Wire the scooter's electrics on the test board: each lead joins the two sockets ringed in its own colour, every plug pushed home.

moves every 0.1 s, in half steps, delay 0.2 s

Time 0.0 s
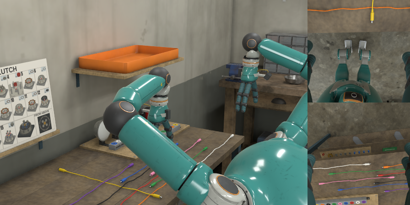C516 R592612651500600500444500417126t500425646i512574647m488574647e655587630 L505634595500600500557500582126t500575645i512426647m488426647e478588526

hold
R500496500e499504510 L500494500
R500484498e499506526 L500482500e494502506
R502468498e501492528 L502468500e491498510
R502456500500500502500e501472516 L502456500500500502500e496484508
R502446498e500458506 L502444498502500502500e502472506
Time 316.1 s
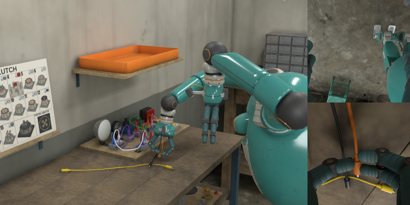C516 R510681698485598486597512481004t500486630i512507630m488508632e572605756 L545609561500600500527500596126t500575645i512426647m488426647e587577505

R526484495
hold
hold
hold
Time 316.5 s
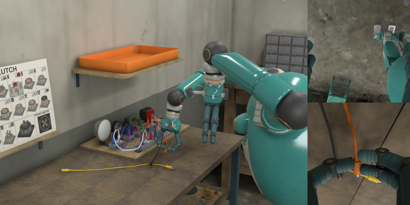C516 R515677697485598486597512481004t500486630i512506630m488508632e574603758 L545609561500600500527500596126t500575645i512426647m488426647e587577505

hold
R507480526502494498500t500509495i500495498m500490494
R515462555506484498500t500512493i500493496m500488492
R524458575514468497500i500492496m500487492
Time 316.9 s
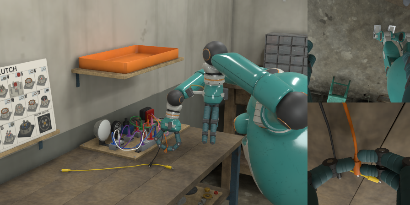C516 R516676700486598486598512483004t500486630i512506630m488508632e576602759 L545609561500600500527500596126t500575645i512426647m488426647e587577505

R531466588524456495500t500513492e539460524
R535472592532452498500m500486491e541460522
R539476594538452500500t500514491i500491495
R539480598544458504500m500485491
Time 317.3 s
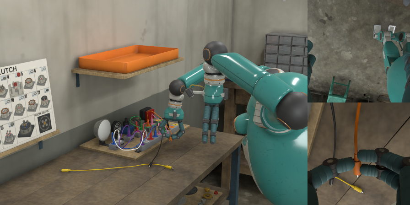C516 R522668718490599499598510514004t500486630i512506630m488508632e585594765 L545609561500600500527500596126t500575645i512426647m488426647e587577505

R541486600548466508500t500515490m500485490
R539486600551476513500
R537488598555486517500t500516489i500490494m500484489
R531492594557494519500
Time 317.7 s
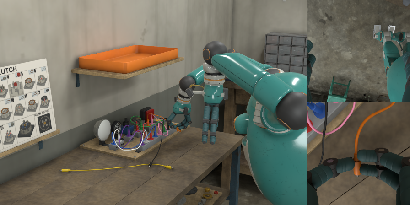C516 R530664741480593530590506542004t500486630i512506631m488508632e597589770 L545609561500600500527500596126t500575645i512426647m488426647e587577505

R525494589557498523500
R516496585555492525500t500517488i500489493m500483488
R508496577549482525500
R503498566541470524500t500518487m500482488
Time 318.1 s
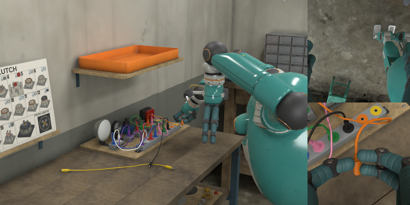C516 R536662763464568564588502548004t500486630i512506631m488508632e605591773 L545609561500600500527500596126t500575645i512426647m488426647e587577505

R497498554535458524500
R494498544527450523500t500519486i500488493m500482487
R492500536519446521500
R488502531515446519500t500520485i500487492m500481486
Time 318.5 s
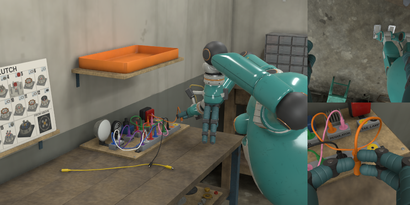C516 R534661775435541564570501571004t500486630i512506631m488508632e619592776 L545609561500600500527500596126t500575645i512426647m488426647e587577505

R486504529511448517500
R485506527509450515500
R483506525507454514500t500521483i500486491m500480485
R477506521503462512500
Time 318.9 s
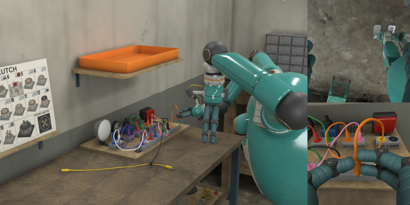C516 R531661781410526536538501593004t500486631i512506631m488508632e630590776 L545609561500600500527500596126t500575645i512426647m488426647e587577505

R475508517502468508500
R469512512502476506500t500522482m500479484e474518503
R470514508502484504500e466518504
R478508503500492504500
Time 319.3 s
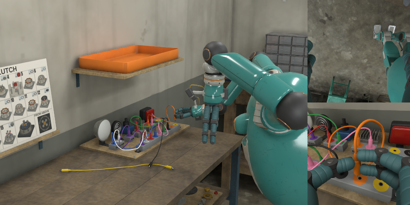C516 R525663785403518514514500599004t500486631i512506631m488508632e628593776 L545609561499600500527500596126t500575645i512426647m488426647e587577505

hold
hold
hold
R500508500502500500500
